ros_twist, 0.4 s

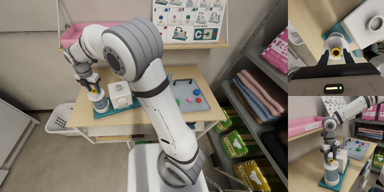R 438 414 962, 0 1 -100, -28 -96 -1, 47. Camera -1 146 1443, 62 -3 -78, -5 -100 0

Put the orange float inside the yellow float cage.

twist: {linear: {x: 0.039, y: -0.095, z: 0.073}, angular: {x: -0.03, y: -0.05, z: -0.02}}
gripper: {position: 0.034}
